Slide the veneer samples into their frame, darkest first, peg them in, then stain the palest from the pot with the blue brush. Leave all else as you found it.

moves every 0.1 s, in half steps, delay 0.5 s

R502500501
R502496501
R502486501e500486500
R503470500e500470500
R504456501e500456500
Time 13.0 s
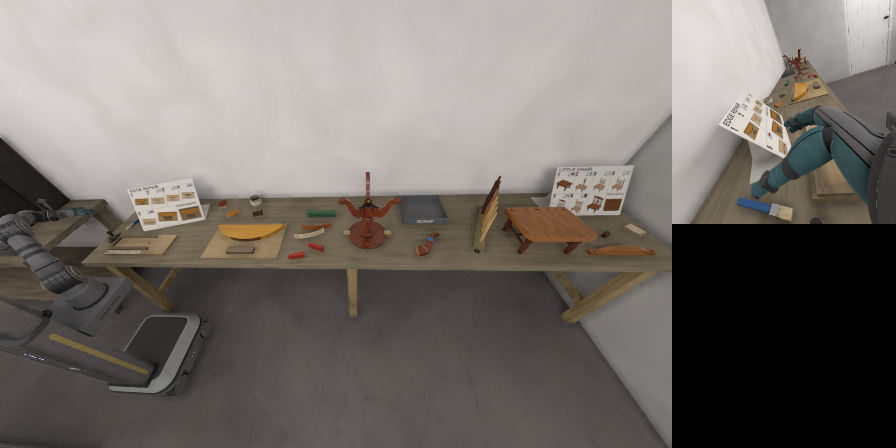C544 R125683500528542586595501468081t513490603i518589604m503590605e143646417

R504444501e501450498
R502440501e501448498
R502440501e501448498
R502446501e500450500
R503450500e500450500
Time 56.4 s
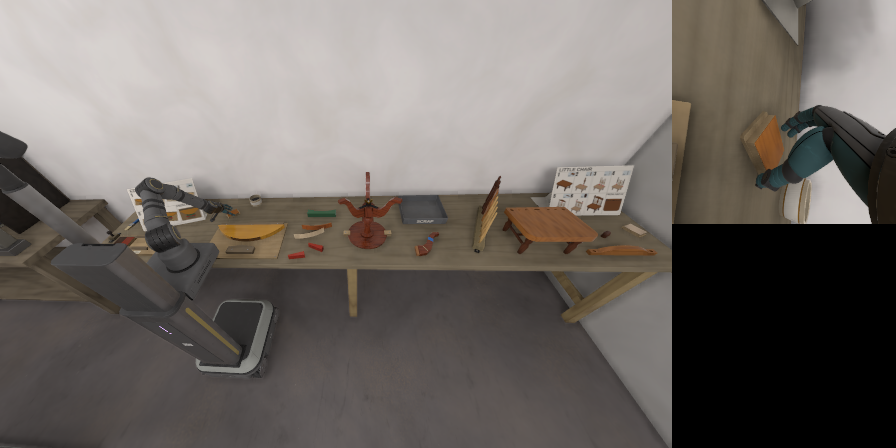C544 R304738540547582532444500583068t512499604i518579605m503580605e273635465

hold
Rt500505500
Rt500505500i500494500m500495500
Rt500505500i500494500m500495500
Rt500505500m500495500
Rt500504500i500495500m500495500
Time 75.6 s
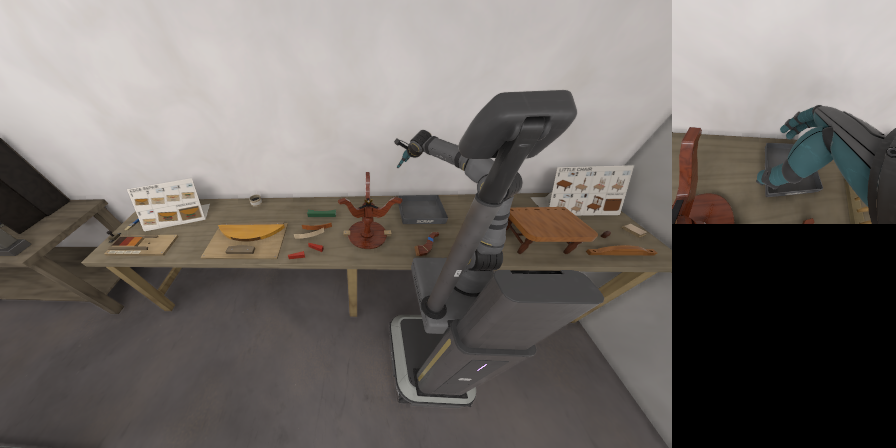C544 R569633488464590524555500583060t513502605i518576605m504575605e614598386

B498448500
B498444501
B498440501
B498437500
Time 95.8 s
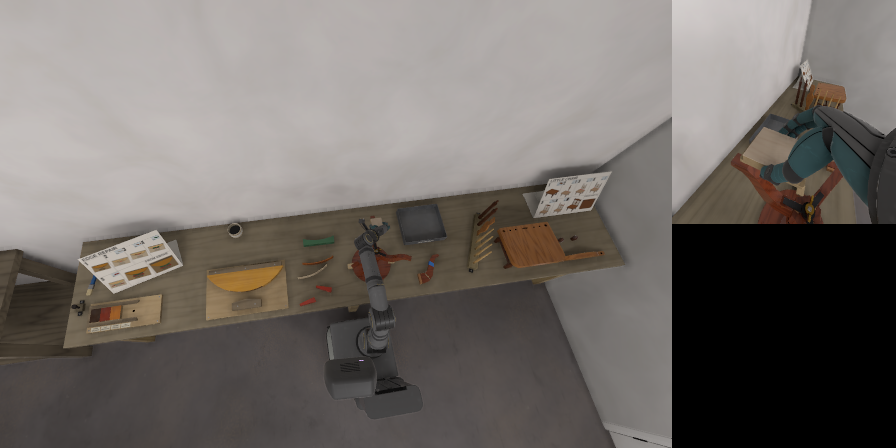C567 R563839390490579560599500516047t513508604i518567605m504568605e557797279

B500538500
B500542500
B500545500
B500549500
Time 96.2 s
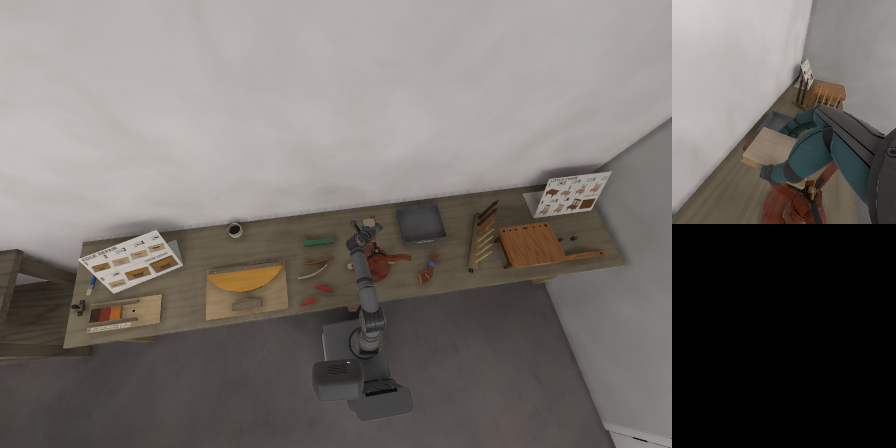C567 R553839389490579560599500516047t513508604i518567605m504568605e548797278

B500552500
B500555500
B500557500
B500560500
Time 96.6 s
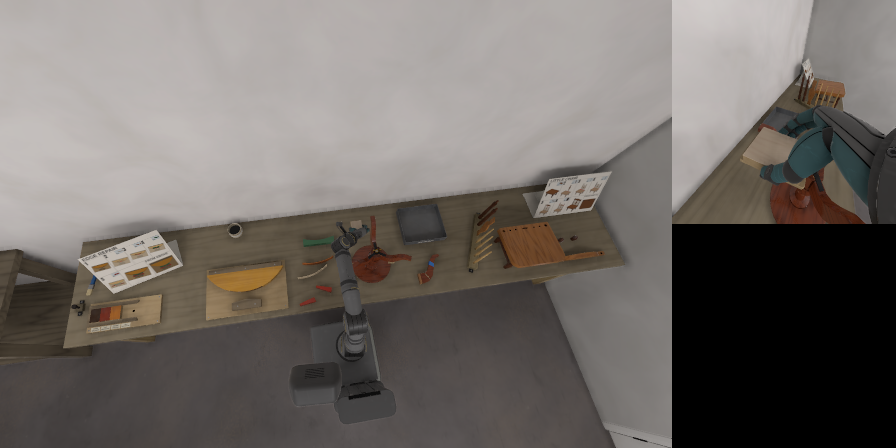C567 R537839386490579560599500516047t513508604i518567605m504568605e533797275

B500563500
B500566500
B500568500
B500570500
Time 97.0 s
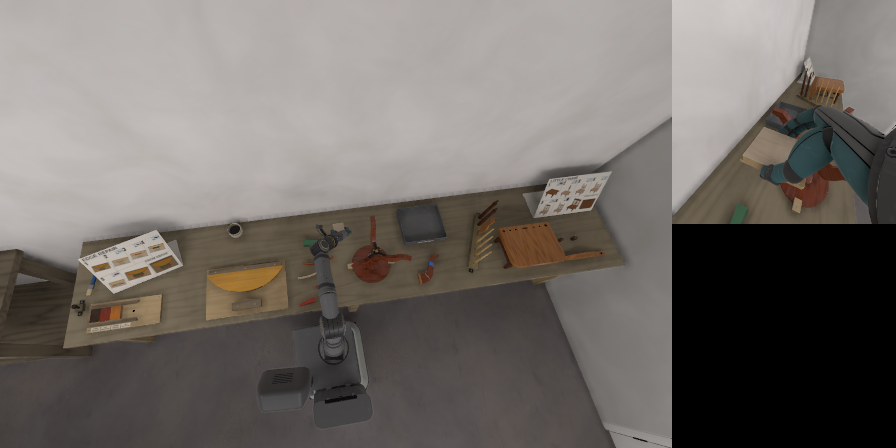C567 R515839382490579560599500516047t513508604i518567605m504568605e511797272

B500572500
B500573500
B500574500
B500576500
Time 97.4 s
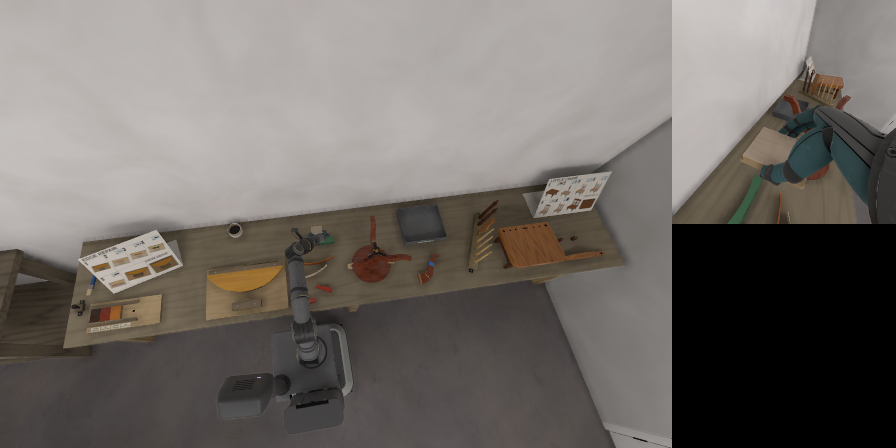C567 R488839378490579560599500516047t513508604i518567605m504568605e485797267

B500577500
B500578500
B500578500
B500578500
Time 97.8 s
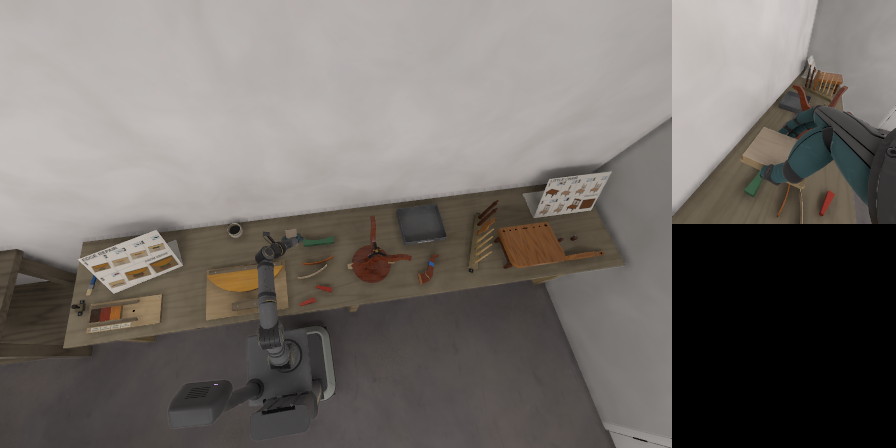C567 R458839373490579560599500516047t513508604i518567605m504568605e456797262

B500578500
B500578500
B500578500
B500577501
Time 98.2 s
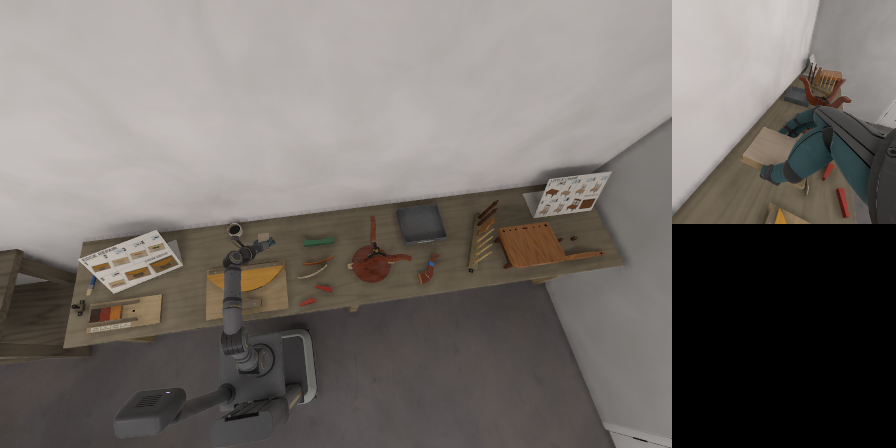C567 R426839368490579560599500516047t513508604i518567605m504568605e424797257

B500577501
B501576500
B501574500
B500572500
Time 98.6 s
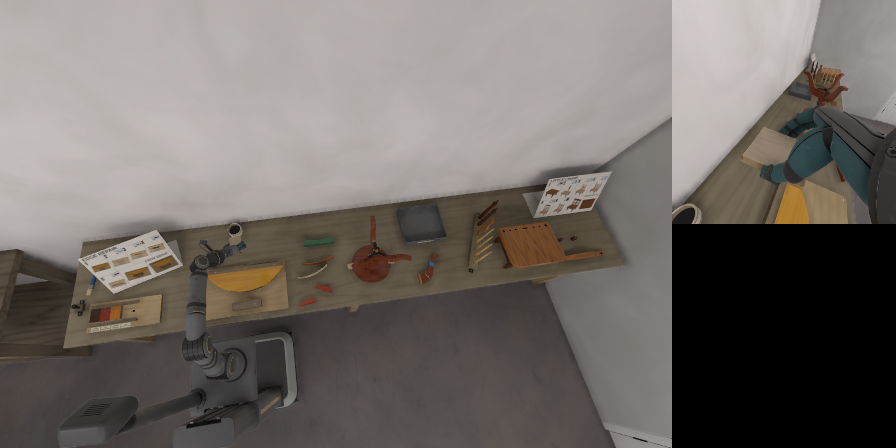C567 R393839362490579560599500516047t513508604i518567605m504568605e391797252

B500571500
B500569500
B500567500
B500564500
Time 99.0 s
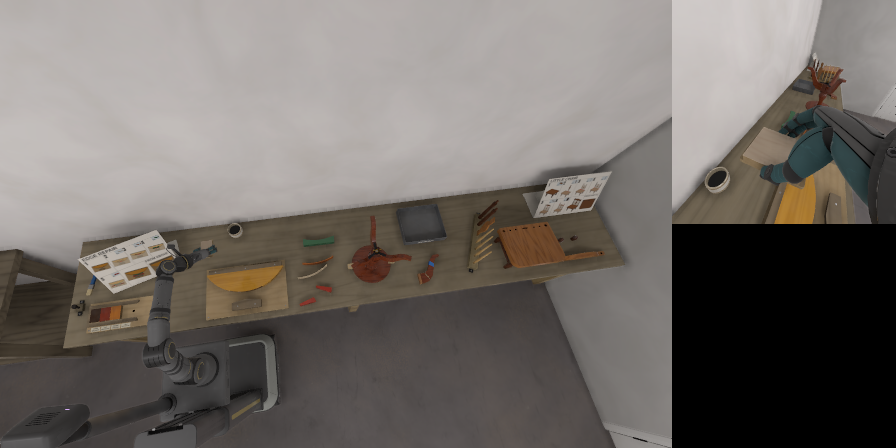C567 R361839357490579560599500516047t513508604i518567605m504568605e359797246

B500562500
B500559500
B500557500
B500554500
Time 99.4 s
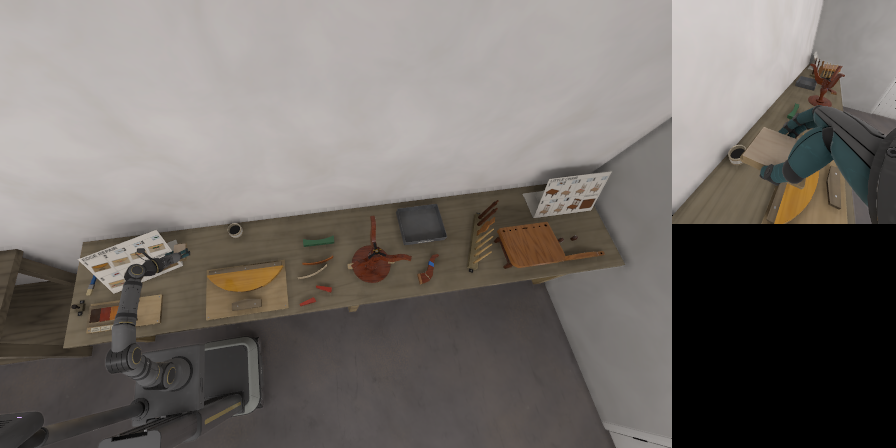C567 R332839352490579560599500516047t513508604i518567605m504568605e329797242

B500550500
B500547500
B500543500
B500540500
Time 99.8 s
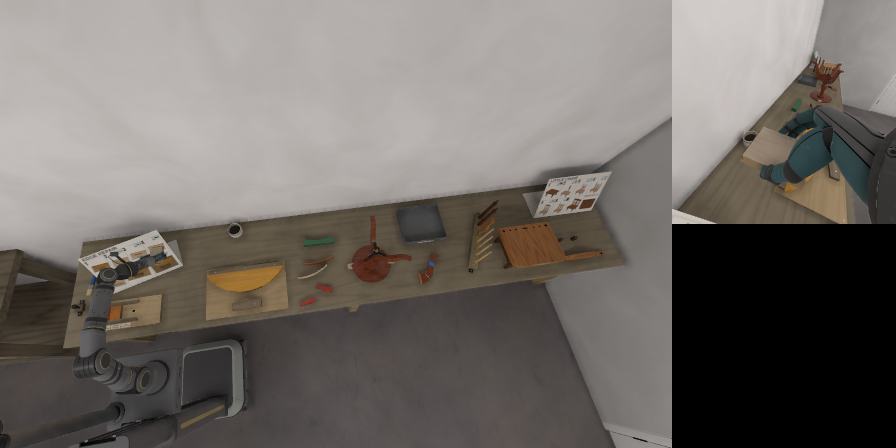C567 R306839348490579560599500516047t513508604i518567605m504568605e303797237

B500536500
B500533500
B500529500
B500525500
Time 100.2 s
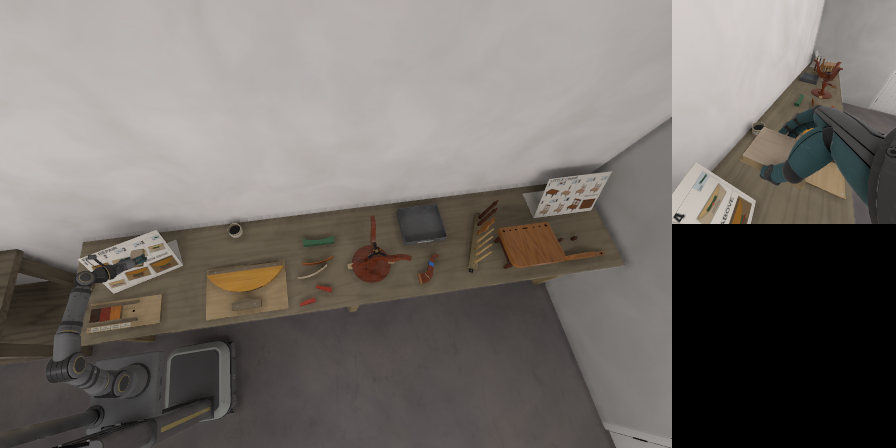C567 R286839345490579560599500516047t513508604i518567605m504568605e282797234

B500520500
B500516500
B500512500
B500508500
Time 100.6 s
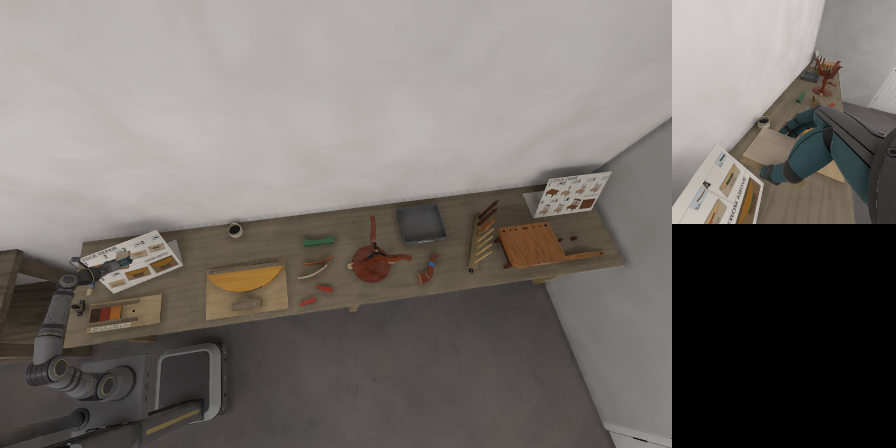C567 R271839342490579560599500516047t513508604i518567605m504568605e266797231

B500504500
B500506500
B501515500
B502528500
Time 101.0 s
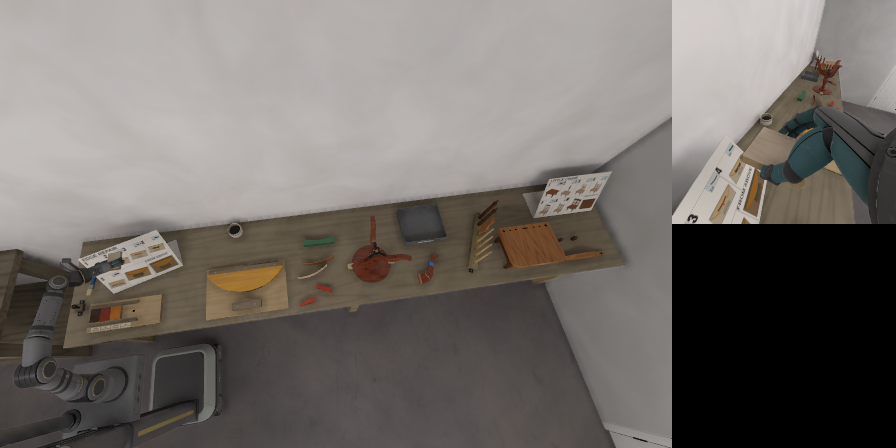C567 R263839341490579560599500516047t513508604i518567605m504568605e257797230

R493500501501500499500 B504540500
B504551500
B505559500
B505563500
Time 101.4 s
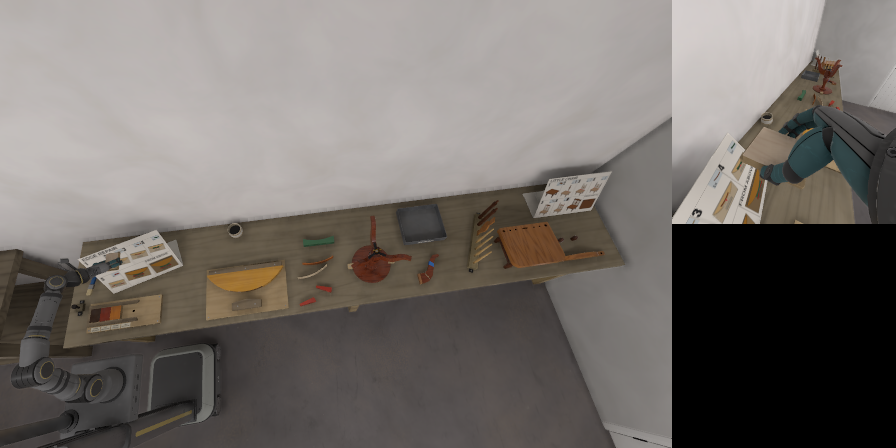C567 R261839340490579560599500516047t513508604i518567605m504568605e255797229

B505564501
B505563501
B505559500
B504552500
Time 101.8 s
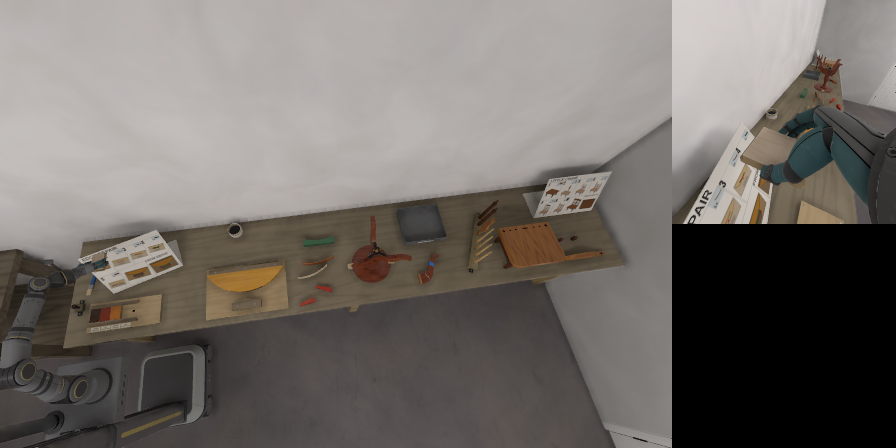C567 R243839339490579561599500516047t513508604i518567605m504568605e239797228

B503541500
B502529500
B501516500
hold
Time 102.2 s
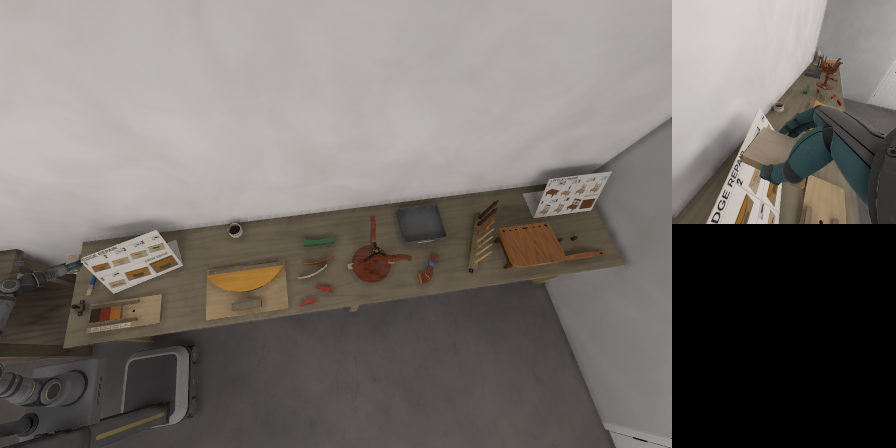C567 R215839337490579561599500516047t513508604i518567605m504568605e212797225

hold
hold
hold
hold
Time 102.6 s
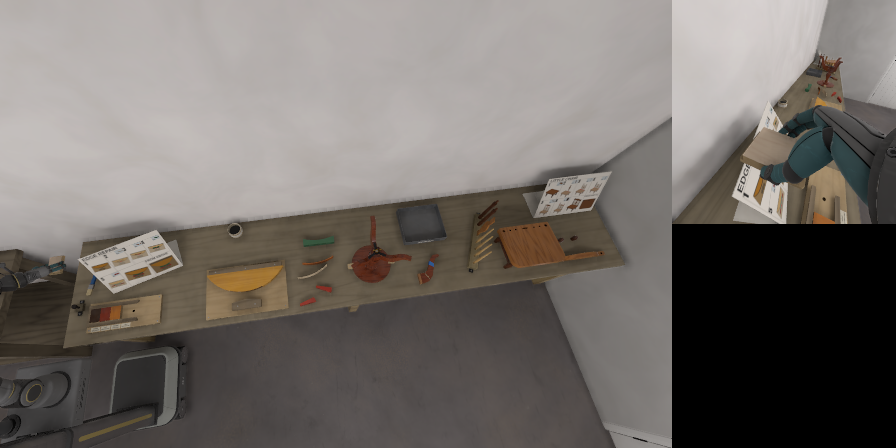C567 R199839335490579561599500516047t513508604i518567605m504568605e194797224

hold
hold
R516524499
R531550496
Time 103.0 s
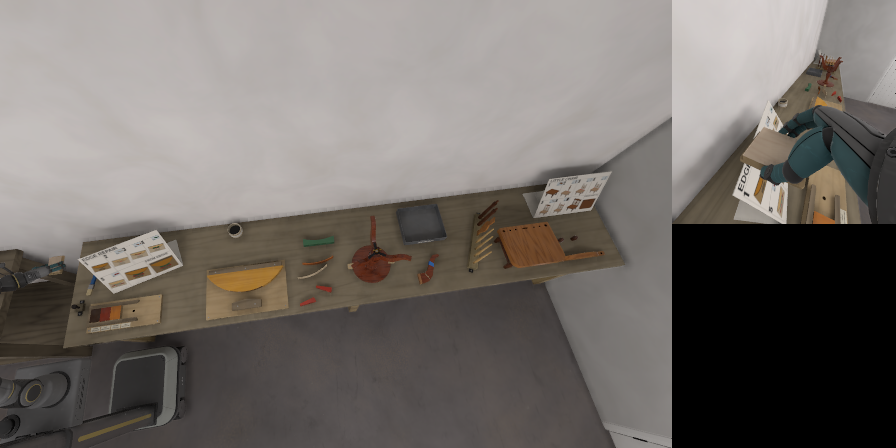C567 R199839335490579561599500516047t513508604i518567605m504568605e193797224

R549578491
R560592486
R566598481
R566600475497500500500
R567598469
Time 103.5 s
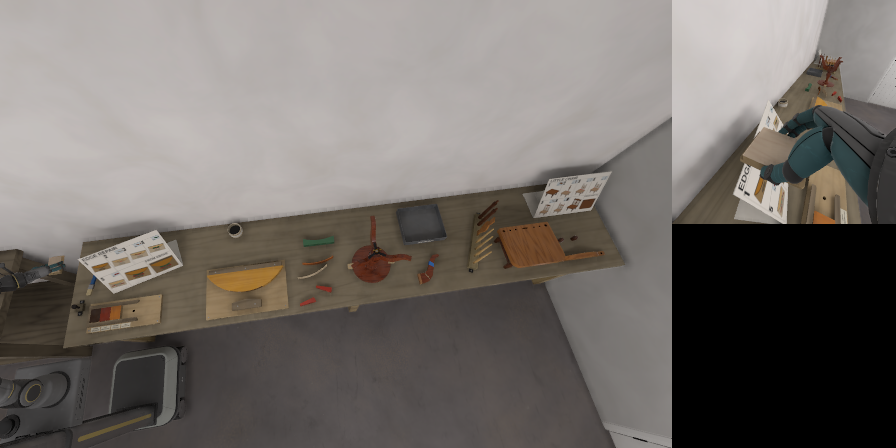C567 R199840335490579561599500516047t513508604i518567605m504568605e193797224

R567598464
R569594460
R567592455
R568590453
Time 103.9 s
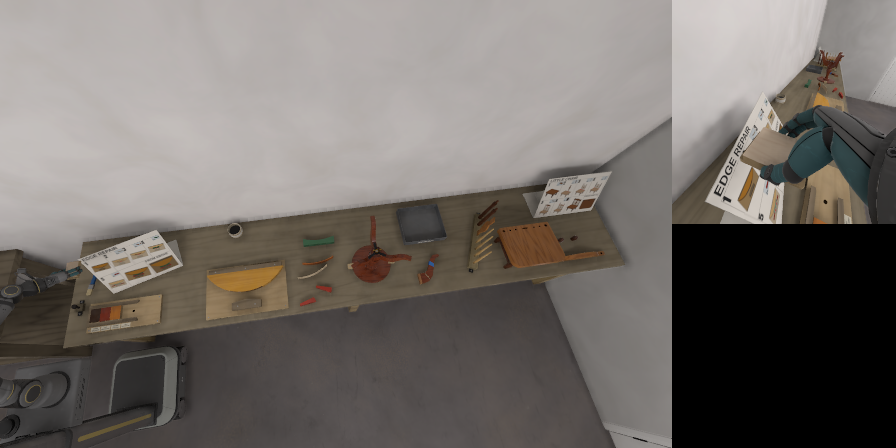C567 R209856333490579561599500516047t513508604i518567605m504568605e194797224

R568590450
R568590450499502499500
R568590450
R568590453
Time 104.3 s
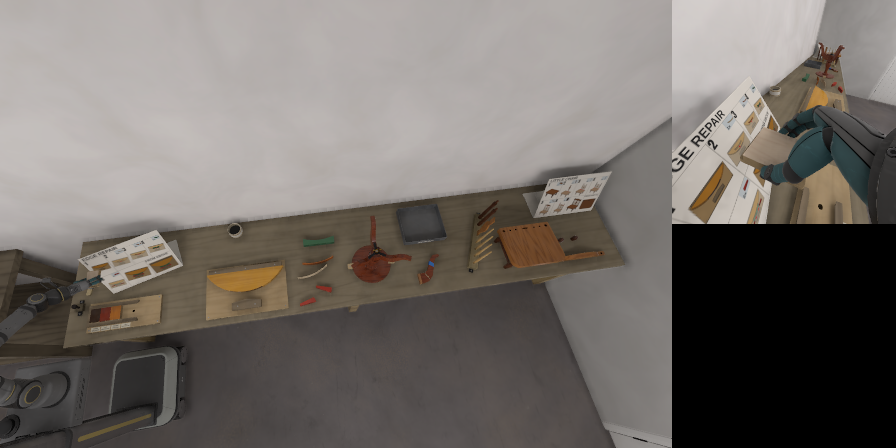C567 R222874327490579560599500516047t513508604i518567605m504568605e196797225

R566590454499500501500
R565592455
R564592458
R562594461
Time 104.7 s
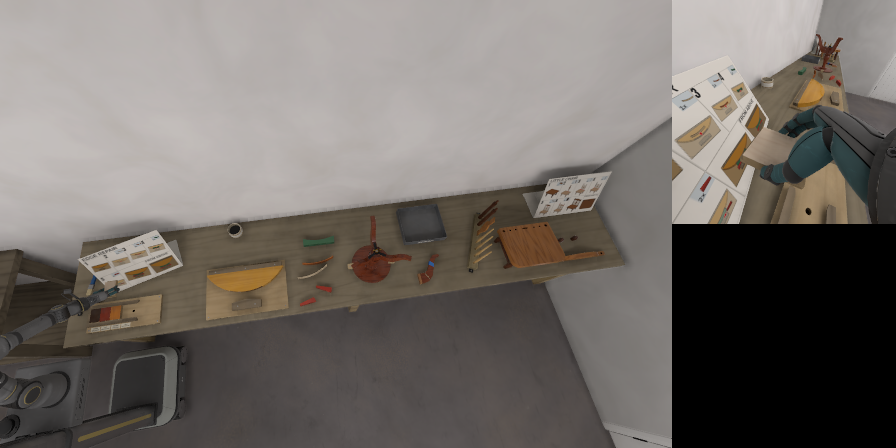C567 R234891317491580560599500516047t513508604i518567605m504568605e199799230

R554592465
R534584475
R515570484
R502542493
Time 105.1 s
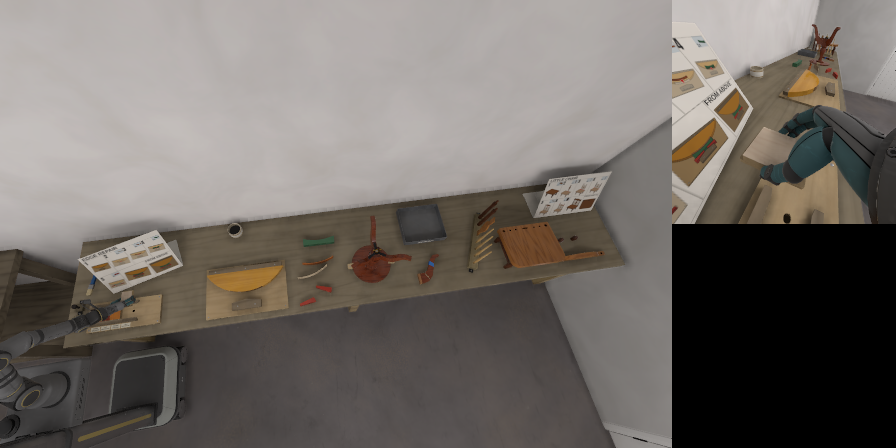C567 R247908308491580559599500515047t513508604i518567605m504568605e208805239

R500518497
hold
hold
hold
